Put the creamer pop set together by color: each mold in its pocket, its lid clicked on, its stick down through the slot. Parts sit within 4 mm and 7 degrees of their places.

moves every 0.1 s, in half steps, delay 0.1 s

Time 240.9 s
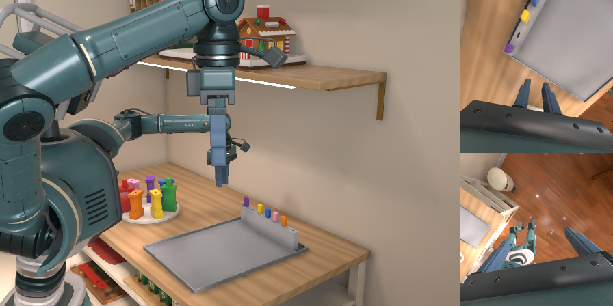C517 R495553424499600499501499400110e432527396 L496644635501600500440500420024e421590629

L613532457500530500500
L607534460500530498500e605516456
L598534464502528498500
L574530474502520498500
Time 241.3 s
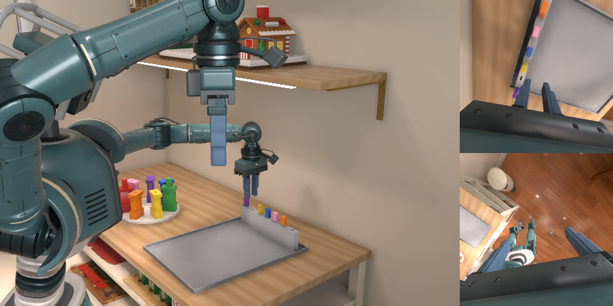C517 R495553424499600499501499400110e432527396 L522651625501600499422500437024e449596619

L547524484500512498500
L520514496500506500500
hold
L500500502
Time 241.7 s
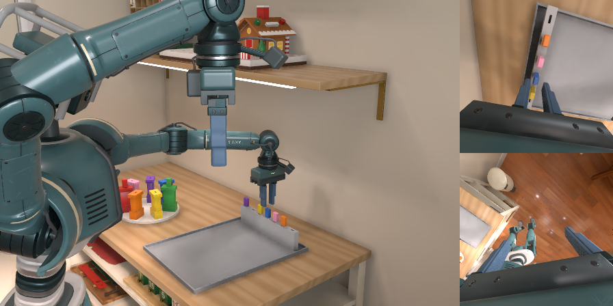C517 R495553424499600499501499400110e432527396 L531655622501600499417500444024e456597614

hold
L500502500
L500510500502498498500
L500520500502498496500
L500530500
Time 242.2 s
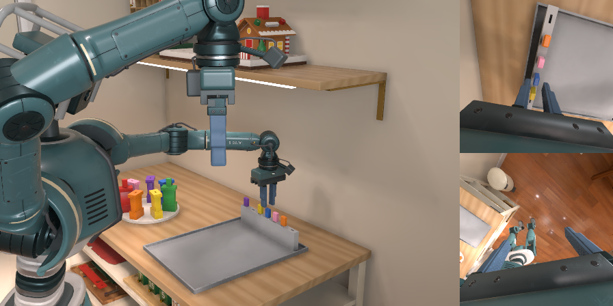C517 R495553424499600500501500400110e432527396 L531657622502600500418502443024e455598615

L500536500
L500534500
L500522500
L500510500
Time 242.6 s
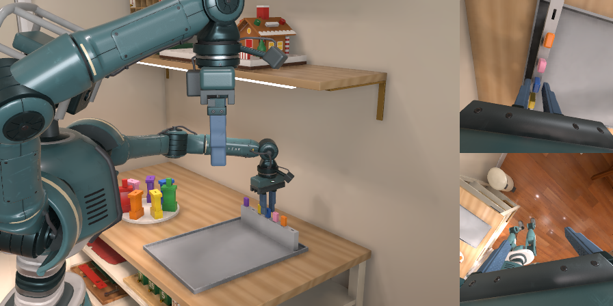C517 R495553424499600500501500400110e432527396 L531663622502600500418502443024e455600614

hold
hold
L500500500500500500476
hold
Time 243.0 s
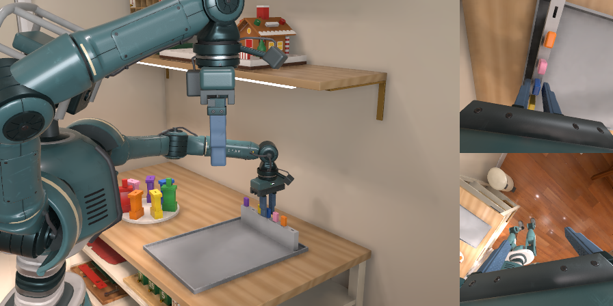C517 R495553424499600500501500400110e432527396 L531664622502600500418502443022e455601614

hold
hold
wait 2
L500496500
L500476500
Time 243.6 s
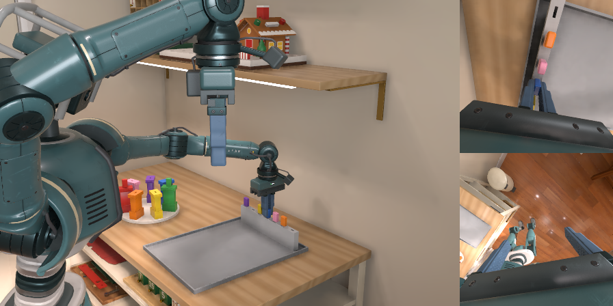C517 R495553424499600500501500400110e432527396 L531664622502600500418502443011e455601614

L502446500
L502408500
L494384504500496500500
L464394525500480500500
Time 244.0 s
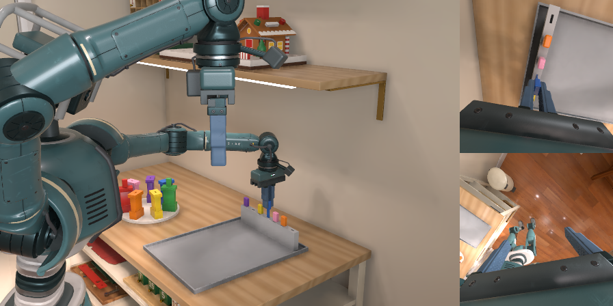C517 R495553424499600499501499400110e432527396 L531650622502600500418502443011e454595616

L430420550500464500500
L405450569500452502500
L396470576498446502500
L392482577498444500500
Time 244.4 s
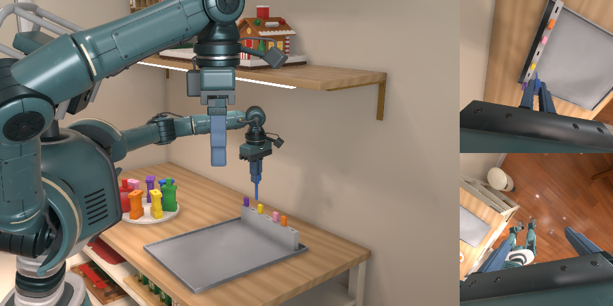C517 R495553424499600500501500400110e432527396 L516635633502600501436502423011e438590625

L390488577500442500500
L390490577500442502500
L390494579498444502500
L390498579498446500500
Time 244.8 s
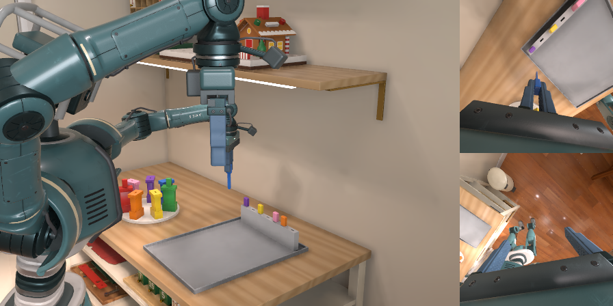C517 R495553424499600500501500400110e432527396 L495633647502600501469501405011e422589629

L390500579500444500500
L390502577500444500500e424492500
L392504579500444500500e433494495
L392506579500444502500e443496492
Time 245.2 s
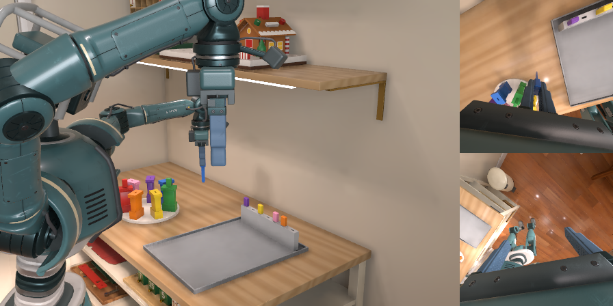C517 R495553424499600500501500400110e432527396 L469633665502600500514500401011e401586629

L390508577500444502500e453492494
L393510574500446502500e461498493
L401512570500452500500
L428514552500464500500
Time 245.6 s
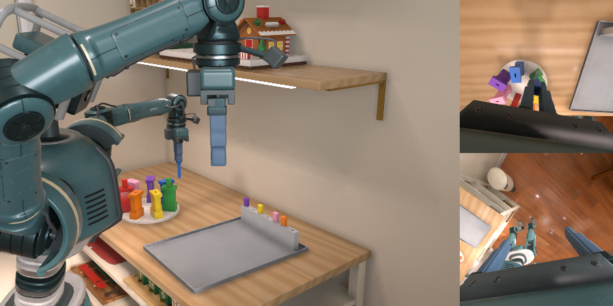C517 R495553424499600500501500400110e432527396 L449635679501600500548499412011e394585628

L452514532502476502500
L479508516502488502500
hold
L502500500
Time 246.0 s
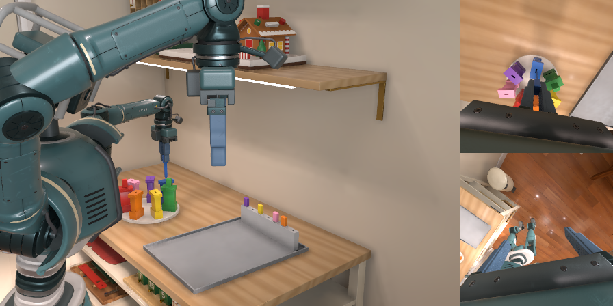C517 R495553424499600500501500400110e432527396 L438637687501600500564500423011e392585628

hold
hold
hold
L500504500
L500508500500502500500
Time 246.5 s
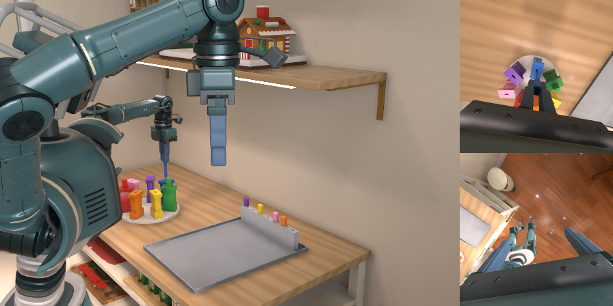C517 R495553424499600500501500400110e432526396 L438637687501600500564500423011e392585628

L500510500
L500512500
L500514500
L500514500
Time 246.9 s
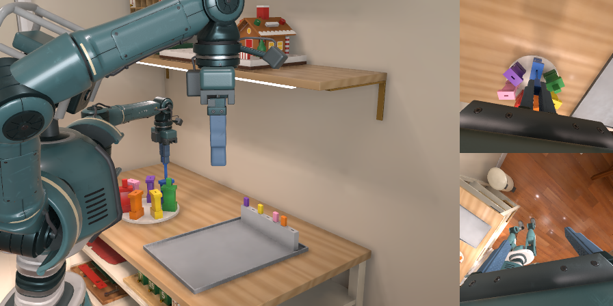C517 R495553424499600500501500400110e432526396 L438640687501600500563500423011e392585628

hold
hold
hold
L500514500
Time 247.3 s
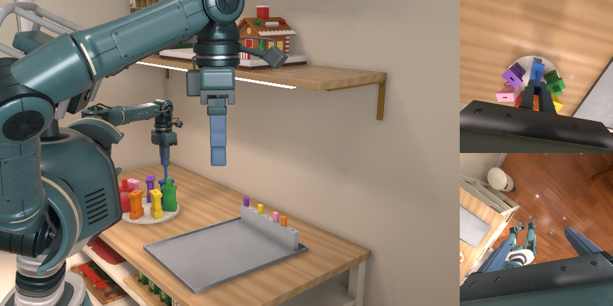C517 R495553424499600499501500400110e432526396 L438641687501600500563500423011e392585628

L500532500
L500550500
L500558500
L500550500
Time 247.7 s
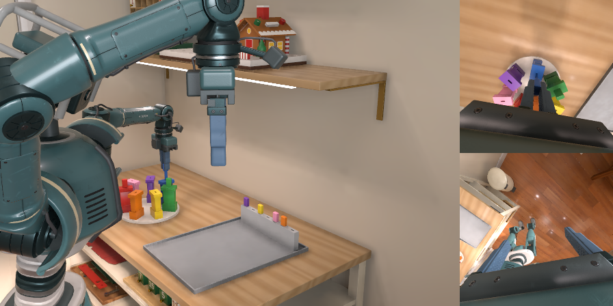C517 R495553424499600500501500400110e432526396 L438649687501600500564500423011e393586628

L500534500
L500516500
hold
hold
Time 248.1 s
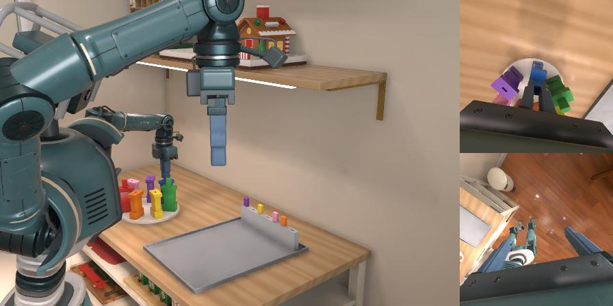C517 R495553424499600500501500400110e432526396 L438655687501600500563500423011e393586628

hold
L498502500498500500513
hold
L500500500500500500500
hold
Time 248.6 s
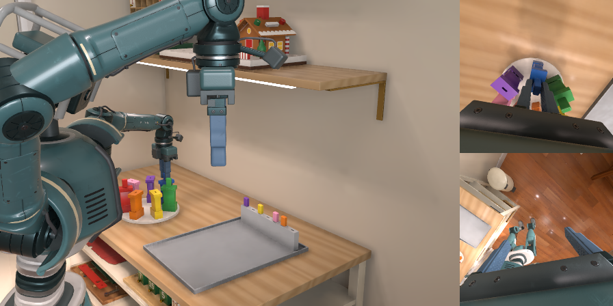C517 R495553424499600499501499400110e432527396 L438655687501600499564499423024e394586628

L500486500
L500464500
L508432495500496500500e492498499
L521404488500488500500e498496498
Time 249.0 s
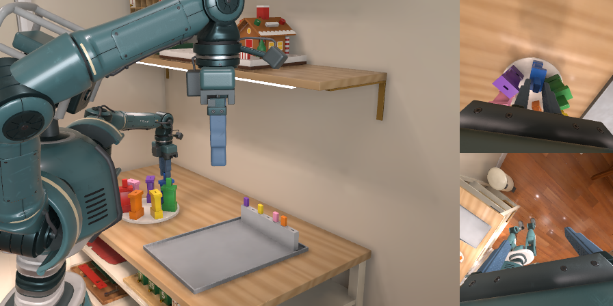C517 R495553424499600499501499400110e432526396 L438652687501600500564499423024e393586628

L550408474500474500500e514494503
L583440456500454500500e531502508
L610476441500440500500
L618500437500434500500
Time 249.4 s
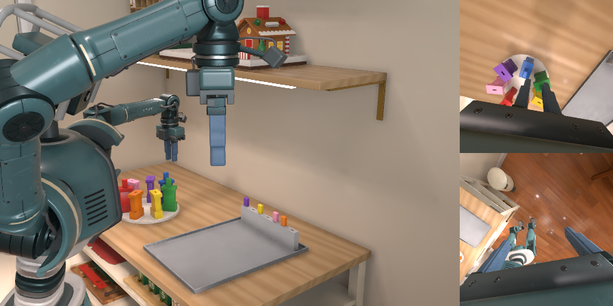C517 R495553424499600500501500400110e433527396 L451634680501600500580499441024e397586629

L616516437498434500500
L616526437498434500500
L614532439500436500500
L614536439500436500500
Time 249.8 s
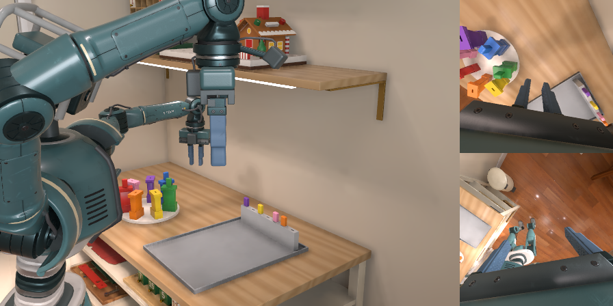C517 R495553424499600499501499400110e432527396 L472637669501600500598499478024e408587630

L612540439500438500500
L610544439500438498500
L604548442500440498500
L600550446500442500500
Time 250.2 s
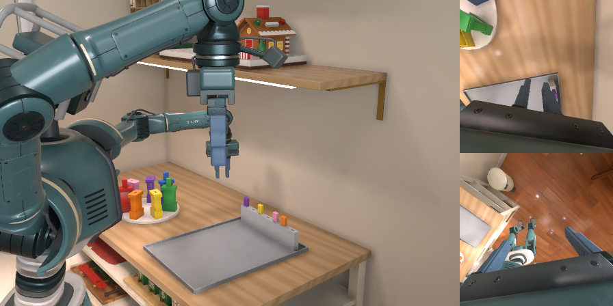C517 R495553424499600499501499400110e432527396 L496645656501600500597499523024e425591628

L583546456500452500500
L556538470500468500500
L527526486502482500500
L510510495
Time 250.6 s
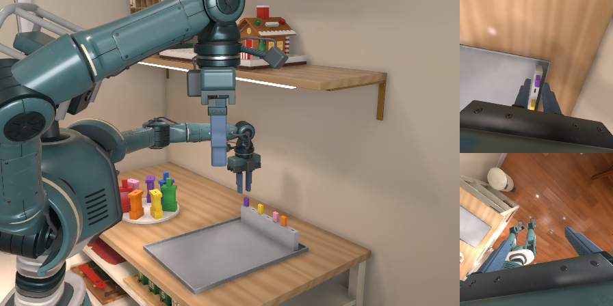C517 R495553424499600499501500400110e432527396 L513655646500600499583500555024e442596622

hold
hold
hold
L500510500
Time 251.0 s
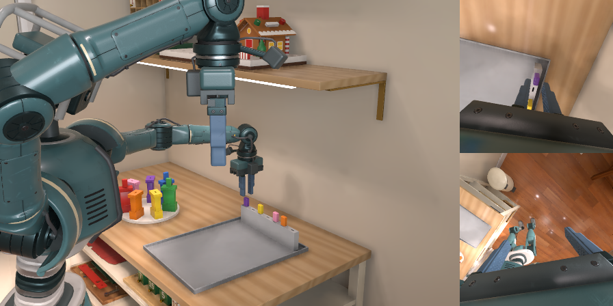C517 R495553424499600500501500400110e432527396 L514655646501600500582499557024e442596622

L502520500500502498500e500498500
L502534500
L500538502
L498534500
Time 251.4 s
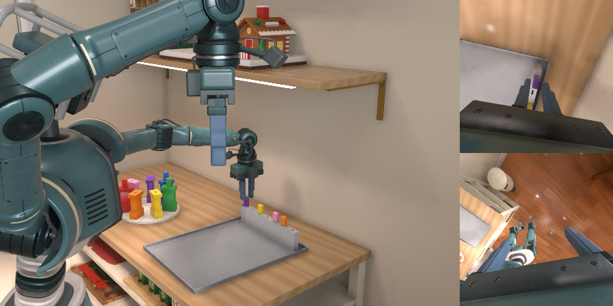C517 R495553424499600499501500400110e432527396 L514661646502600500583499556024e443597622

L500522500
L500510500
hold
L500500500
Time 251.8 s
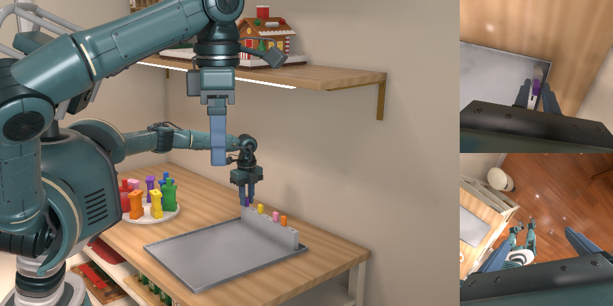C517 R495553424499600500501500400110e432527396 L514664646502600500583499556024e443598622

hold
L500500500500500500476
hold
hold
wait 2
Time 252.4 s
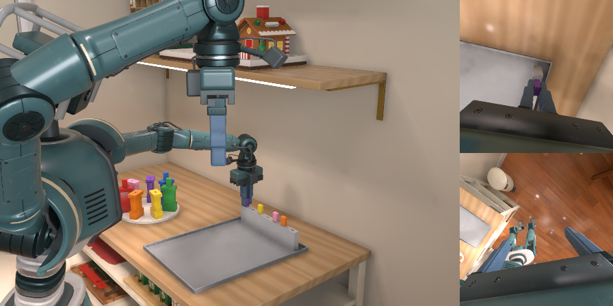C517 R495553424499600500501500400110e432527396 L514664646502600500583499556011e443598622

hold
L500496500
L500476500
L500448500
L502412498
